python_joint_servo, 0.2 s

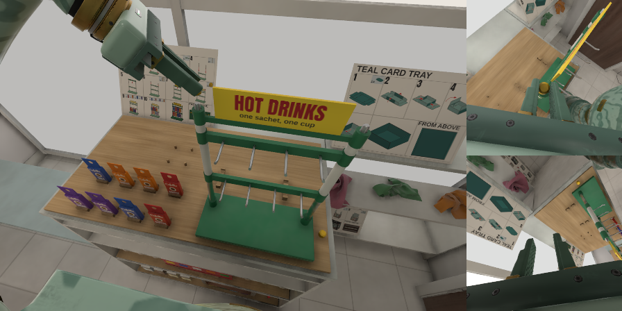R joints 114 68 -71 86 -122 135 -83, 444 -405 513, 28 31 -91, -84 53 -7, 30. L joints 77 52 -41 126 130 -104 40, 394 143 432, 28 -57 -77, -90 -44 0, 17. Torso joints 440. Base. Head 12 50. Camera 111 16 613, 63 13 -77, 21 -98 0
right.servo_j([1.997, 1.194, -1.245, 1.493, -2.135, 2.357, -1.444])
right.gripper.move(0.030)
left.servo_j([1.341, 0.912, -0.716, 2.198, 2.275, -1.809, 0.707])
left.gripper.move(0.017)
torso.move(0.440)
base.move(0.000, 0.000, 0.000)
head.move(0.209, 0.871)

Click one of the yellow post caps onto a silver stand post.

left.servo_j([1.339, 0.913, -0.716, 2.201, 2.273, -1.807, 0.707])
left.gripper.move(0.000)
